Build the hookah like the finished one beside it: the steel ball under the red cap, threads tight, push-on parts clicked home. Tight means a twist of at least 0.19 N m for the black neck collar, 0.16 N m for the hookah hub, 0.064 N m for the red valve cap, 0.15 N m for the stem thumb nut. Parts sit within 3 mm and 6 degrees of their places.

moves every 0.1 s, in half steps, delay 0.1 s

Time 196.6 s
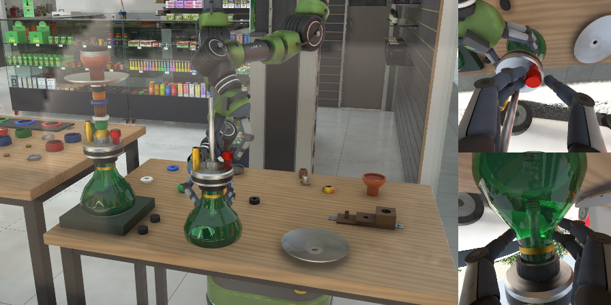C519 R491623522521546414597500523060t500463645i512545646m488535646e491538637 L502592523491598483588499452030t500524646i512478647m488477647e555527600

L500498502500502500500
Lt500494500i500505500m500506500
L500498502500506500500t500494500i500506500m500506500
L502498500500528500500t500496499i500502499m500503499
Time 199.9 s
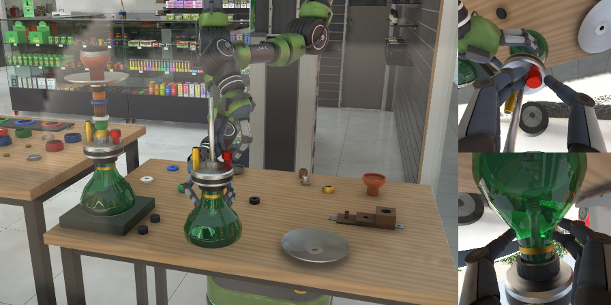C519 R491623522521546414597500523060t500463645i512545646m488535646e491538637 L502592523489598484583500445029t500524646i512478646m488478646e555528600

hold
hold
hold
Lt500496500i500504500m500503500
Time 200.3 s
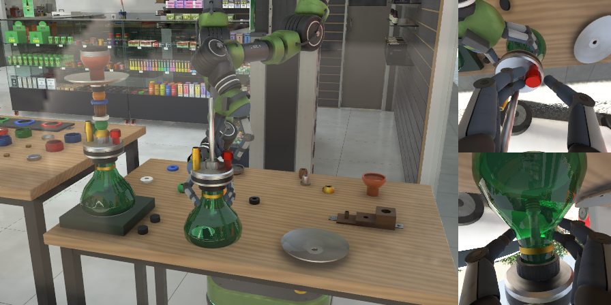C519 R491623522521546414597500523060t500462645i512545646m488535646e491538637 L502592523492598483588499452029t500524646i512478646m488478646e554527600

L500500502500502502500t500495500m500504500
Lt500495500i500505500
L500500502500508500500t500495500i500505500m500504500
L502498500500530500500t500499500i500501500m500504500
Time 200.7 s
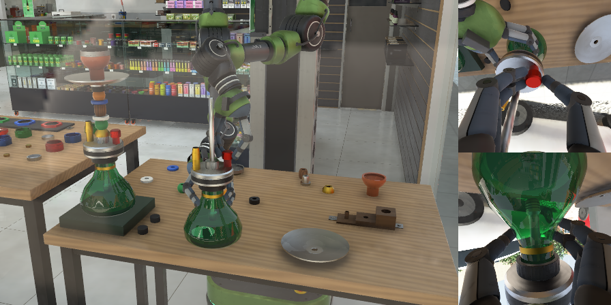C519 R491623522521546414597500523060t500462645i512545646m488535646e491538637 L502592523491598483586499450021t500519646i512482647m488481646e555527600

L502498500500556500500i500499500m500501500
L502500500500582500500t500494498i500504499m500502499
L502500500500600500500t500489496i500508497m500505498
L504500500500610500500t500486494i500511496m500508497
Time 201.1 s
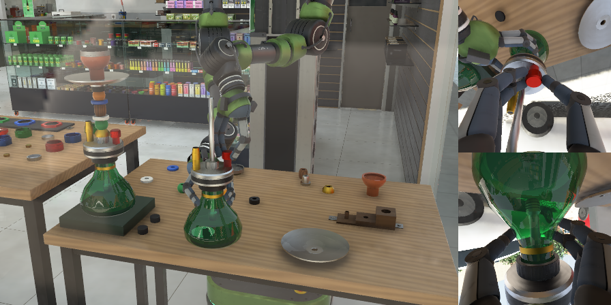C519 R491623522521546414597500523060t500462645i512545646m488535646e491538637 L502593523484598490554500416019t500518645i512482646m488483646e561532604

L502498498500616500500
L502498500498616500500t500487495
L502498500498614502500
L502498500498606502500
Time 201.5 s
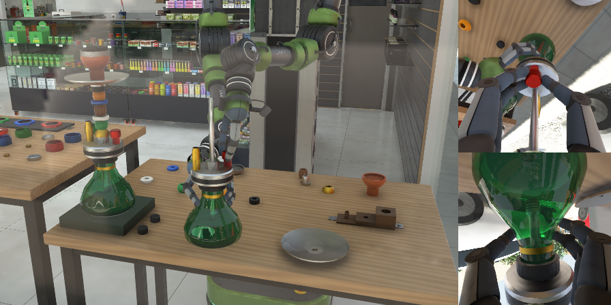C519 R491623522521546414597500523060t500462645i512545646m488535646e491538637 L501593523482598502489500401018t500518645i512483646m488483646e568535606

L500498500498594502500
L500498500498562502500
L502498502500532502500
hold
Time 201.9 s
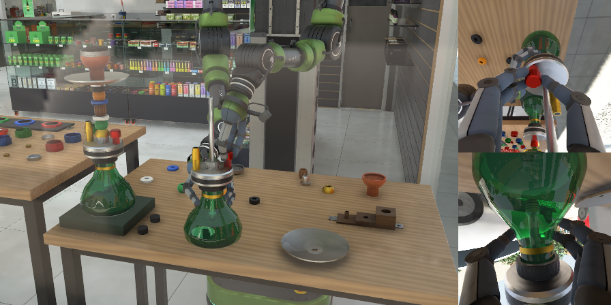C519 R491623522521546414597500523060t500462645i512545646m488535646e491538637 L501593523483598508456499410018t500518645i512483646m488483646e570535604

Lt500489497
Lt500488496m500508497
L502498502500500500500
Lt500494498i500505499m500504499
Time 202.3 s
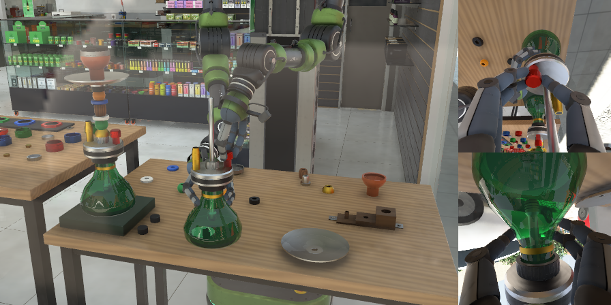C519 R491623522521546414597500523060t500462645i512545646m488535646e491538637 L501593523483598508455499410018t500518645i512483646m488483646e570535604

Lt500500499i500501500m500501500
L504498502502484500500t500502500i500499500m500499500
L504498502502456500500t500503500i500497500m500497500
L504498504500428500500t500503500i500496500m500497500
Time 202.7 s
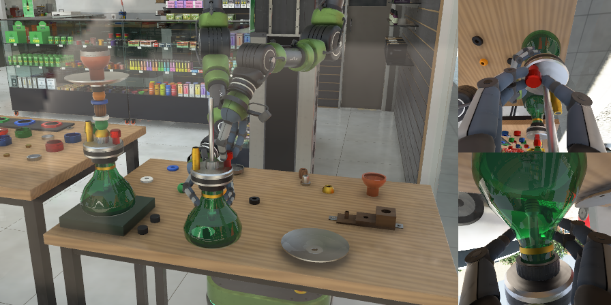C519 R491623522521546414597500523060t500462645i512545646m488535646e491538637 L502592523482598506468500405023t500521645i512481646m488480646e570535604

L502500506500404500500i500497500
L500500506498392500500m500498500
L500498502498386500500t500501500i500499500
L500496502498384500500t500501500
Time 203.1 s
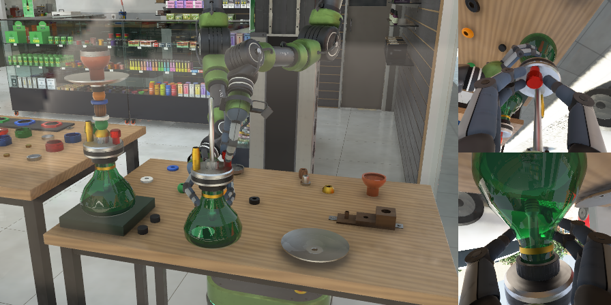C519 R491623522521546414597500523060t500462645i512545646m488535646e491538637 L502593523481598496521500402027t500522645i512478647m488478646e567534606

L500496502498384500500i500499500
L498496502498388500500t500501500
L498498502498398498500
L500498502500422498500
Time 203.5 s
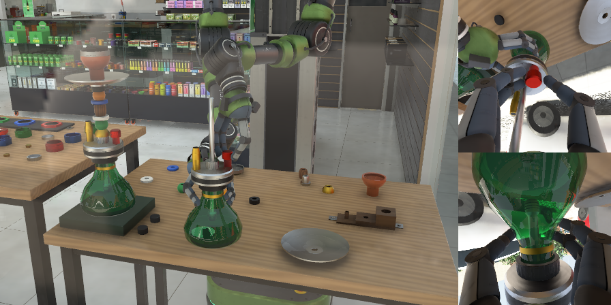C519 R491623522521546414597500523060t500462645i512545646m488535646e491538637 L502593523489598484580500440029t500523645i512477647m488478646e558530602

L500498502500454498500
L502498502500480500500
L502498502m500499500
hold
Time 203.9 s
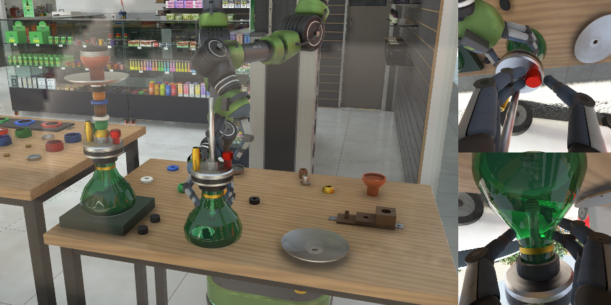C519 R491623522521546414597500523060t500462645i512545646m488535646e491538637 L502592523491598483588499452029t500524645i512477647m488477646e554527600

hold
Lt500497500i500504500m500504500
L500498502500502500500t500496500i500505500
Lt500496500i500505500m500505500
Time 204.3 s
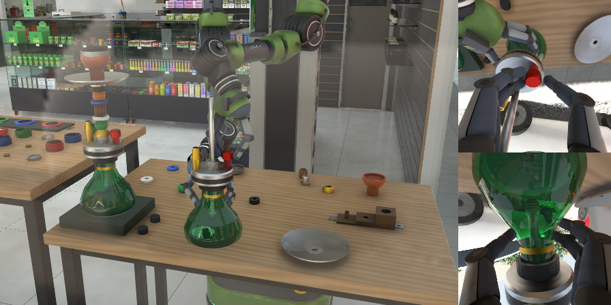C519 R491623522521546414597500523060t500462645i512545646m488535646e491538637 L502592523491598483588499452023t500521645i512480647m488480646e554527600

L502498502500508500500t500496500i500505500m500505500
L502500500500530500500t500496500i500501500m500505500
L502500500500556500500t500501500i500501500m500501500
L504500500500582500500t500496498i500505498m500503498
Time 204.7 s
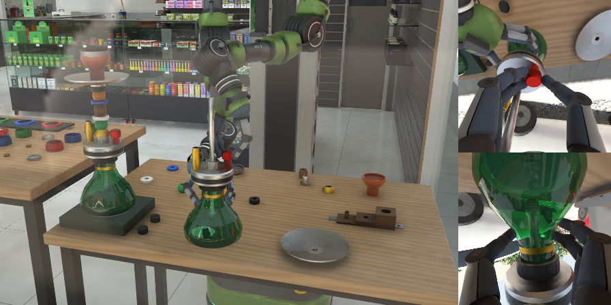C519 R491623522521546414597500523060t500462645i512545646m488535646e491538637 L502592523489598485580499440020t500519646i512481647m488482647e557529601

L504500498500600500500t500491496i500509496m500506497
L504500498500610500500t500487495i500511496m500509497
L502498498500614500500
L502498498498616500500
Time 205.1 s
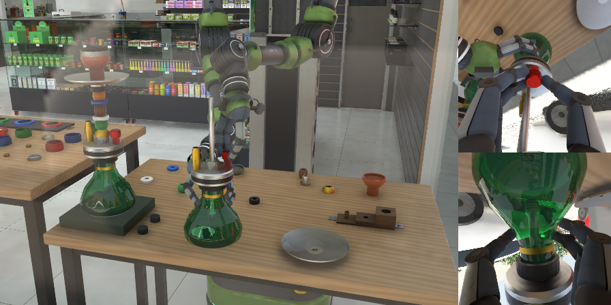C519 R491623522521546414597500523060t500462645i512545646m488535646e491538637 L501593523483598495531500405018t500518644i512483646m488483646e565534606

L502498498498616502500
L502498498498606502500
L502496498498592502500
L502496498498562502500
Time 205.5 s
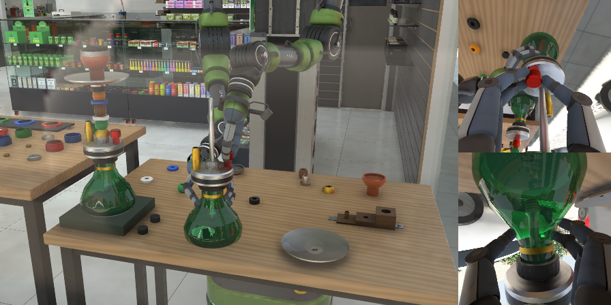C519 R491623522521546414597500523060t500462645i512545646m488535646e491538637 L501593523483598507464500407018t500518644i512483646m488483646e570535605

hold
L502496500500512502500
hold
hold
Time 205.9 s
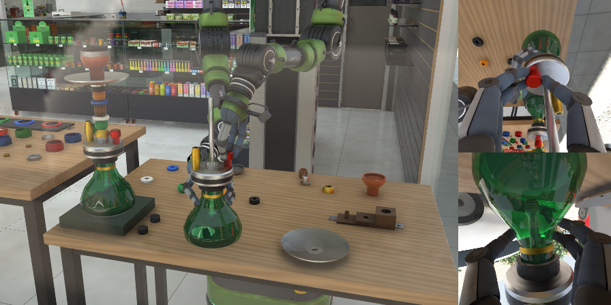C519 R491623522521546414597500523060t500462645i512545646m488535646e491538637 L501593523483598508455499411018t500518644i512483646m488483646e570535604

hold
Lt500494499i500504499m500504499
L504498500500494500500t500501500i500501500m500501500
L504498502500470500500t500502500i500499500m500499500
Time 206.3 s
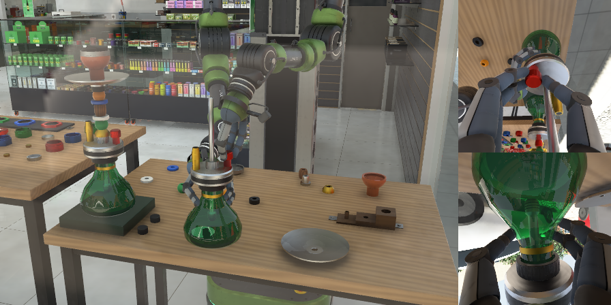C519 R491623522521546414597500523060t500462645i512545646m488535646e491538637 L501593523483598508457499410020t500519645i512482647m488482647e570535604

L504498504500442500500t500503500i500498500m500498500
L502498504500414500500t500503500i500497500m500497500
L502500504500398500500
L500498504500388500500i500497500
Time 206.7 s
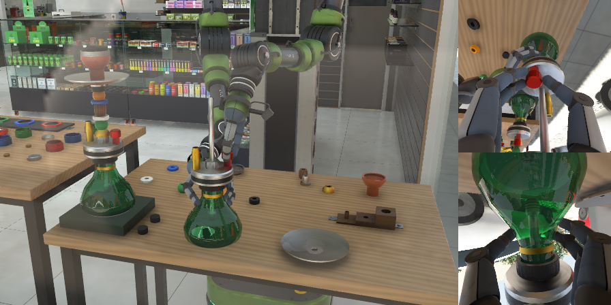C519 R491623522521546414597500523060t500462645i512545646m488535646e491538637 L502593523481598500504500400026t500522645i512480647m488479647e569535606

L498498504498384500500m500498500
L498498504498384500500i500498500
L498498502498386500500t500501501
L500498502498394500500
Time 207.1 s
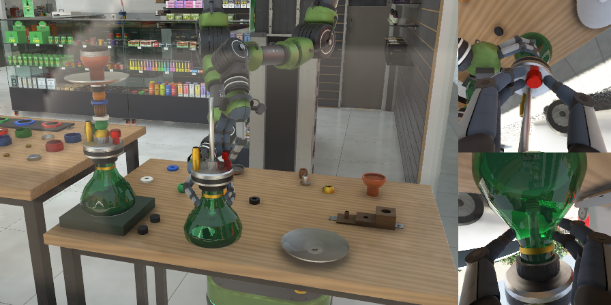C519 R491623522521546414597500523060t500462645i512545646m488535646e491538637 L502593523485598487566500425028t500523645i512478647m488478647e562532604

L500496502498406498500
L502496502500436498500
hold
hold
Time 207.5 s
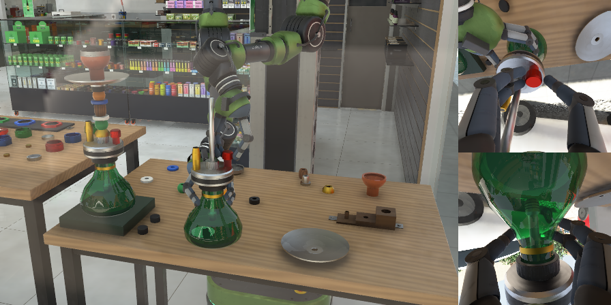C519 R491623522521546414597500523060t500462645i512545646m488535646e491538637 L502593523491598483587499452029t500524646i512478647m488477647e555527600

hold
hold
Lt500495500i500504500m500505500
L500500502500502500500t500494500i500505500m500506500
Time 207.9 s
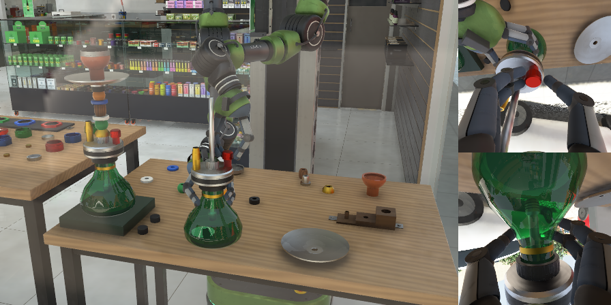C519 R491623522521546414597500523060t500462645i512545646m488535646e491538637 L502592523491598483588499452025t500522646i512479647m488479647e554527599

Lt500494500i500505500
L500500502500508500500t500494500i500505500m500506500
Rt500533490i500475496 L500498500500530500500t500498499i500501499m500502499
L502500500500556500500t500493497i500504498m500505498
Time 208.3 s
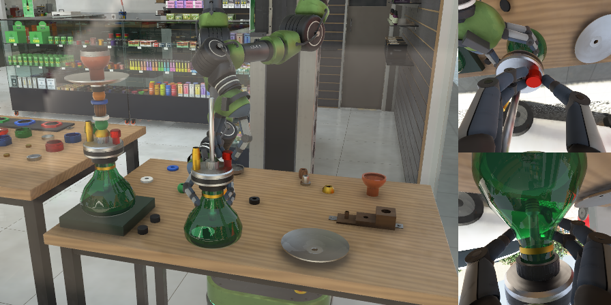C519 R491623522521546414597500523060t500463645i512545646m488535646e491538637 L502592523490598484583499444020t500519646i512482647m488482647e555527600

L502500500500582500500t500488495i500507497m500508497
L502498500500600502500t500485494i500510497m500510496
L502498500500610502500
L500498498498616502500
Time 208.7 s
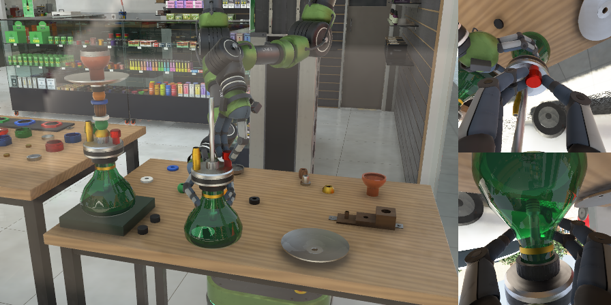C519 R491623522521546414597500524060t500463645i512545646m488535646e491538637 L502593523483598492546501411018t500518645i512483646m488483646e563533605

L500498500498616500500
L500498500498614500500
L500498500498606502500
L498498500498594502500
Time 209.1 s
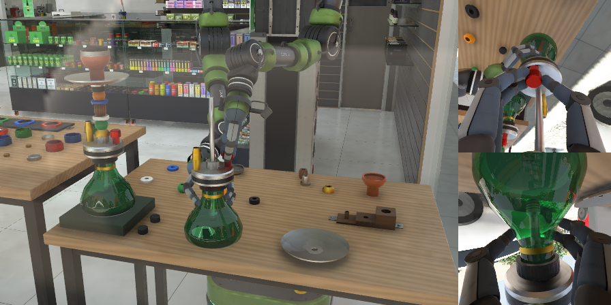C519 R491623522521546414597500524060t500463645i512545646m488535646e491538637 L502593523482598504482500402018t500518645i512483646m488483646e569535606

L500498500498562502500
L500498502500532502500
hold
hold
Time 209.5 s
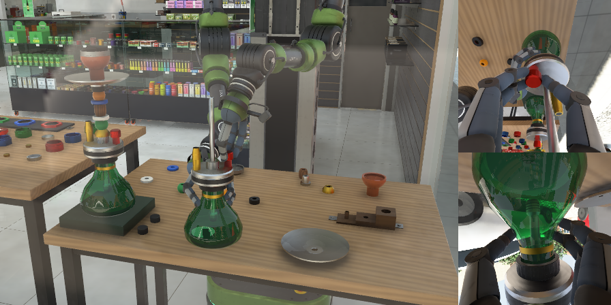C519 R491623522521546414597500524060t500463645i512545646m488535646e491538637 L501593523483598508456500410018t500518645i512483646m488483646e570535604

hold
hold
Lt500493498i500504499m500505499
L502498504500494500500t500499500i500501500m500501500
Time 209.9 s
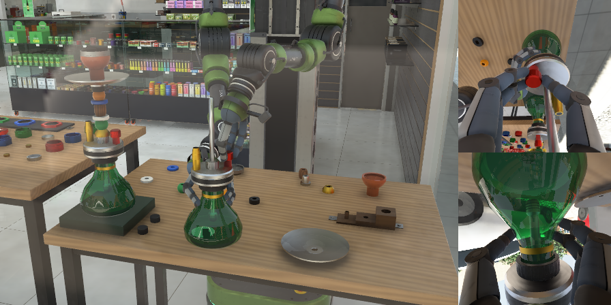C519 R491623522521546414597500523060t500463645i512545646m488535646e491538637 L501593523483598508456500410018t500518645i512483646m488483646e570534604

L502498504500472500500t500502500i500498500m500498500
L502498504500444500500t500503500i500497500m500497500
L502498504500416500500t500503500i500496500m500496500
L502498504500398500500t500503500i500496500m500496500
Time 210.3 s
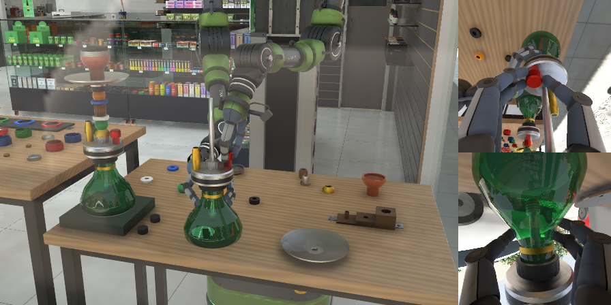C519 R491623522521546414597500523060t500462645i512545646m488535646e491538637 L502593523481598504481500402024t500522646i512480647m488480647e570535606

L500498504498388500500
L500498504498384500500
L498498502498384500500
L500496502498386498500
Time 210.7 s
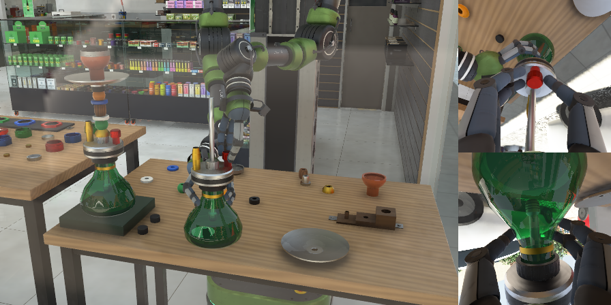C519 R491623522521546414597500523060t500463645i512545646m488535646e491538637 L502593523483598491552501415029t500524646i512478647m488478647e564533605

L500496502498394498500
L500496502498406498500
L500498502498436500500
L500498502
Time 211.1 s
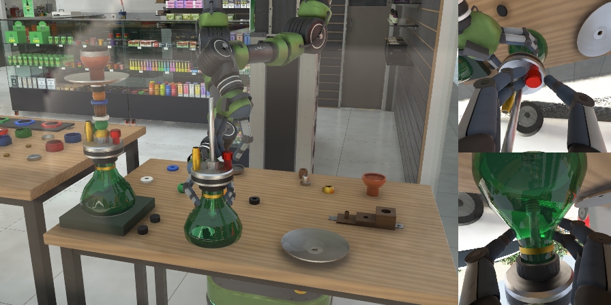C519 R491623522521546414597499523060t500463645i512545646m488535646e491538637 L502593523491598483587499450029t500524646i512478647m488477647e555528600

hold
hold
hold
Lt500495500i500504500m500505500
L500498502500502500500t500494500i500505500
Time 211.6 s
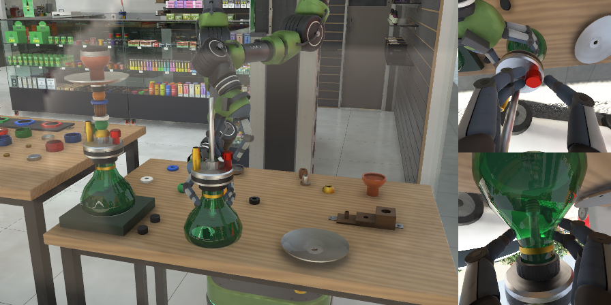C519 R491623522521546414597500523060t500463645i512545646m488535646e491538637 L502593523491598483588500452029t500524646i512478647m488478647e555527600

Lt500494500i500505500m500505500
L502498502500508500500t500494500i500505500m500506500
L502498500500530500500t500499500i500501500m500503500
L502500500500556500500t500490496i500506498m500507498
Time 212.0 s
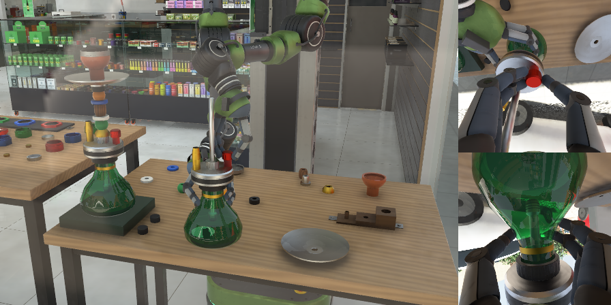C519 R491623522521546414597500523060t500463645i512545646m488535646e491538637 L502593523491598483586500450020t500519647i512482647m488482647e555528600

L502500500500582500500t500481492i500513495m500513495
L502500500500600500500t500475487i500519492m500518492
L502498500500610500500t500477488
L502498500500616500500t500476489m500518493
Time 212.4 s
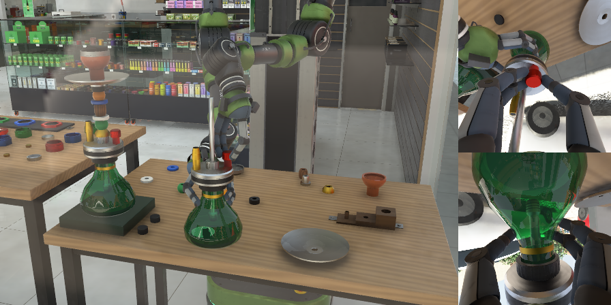C519 R491623522521546414597500524060t500463645i512545646m488535646e491538637 L502593523483598492547500411016t500517645i512483646m488484646e563533605

L500498500498616500500
L500498500498616500500m500517493
L500498500498606502500
L500498500498592502500
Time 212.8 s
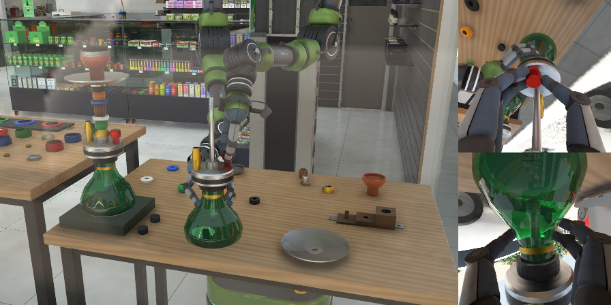C519 R491623522521546414597500524060t500463645i512545646m488535646e491538637 L501593523482598504481501402016t500517645i512483646m488484646e569535605

L500496502498562502500
L502496502
hold
hold
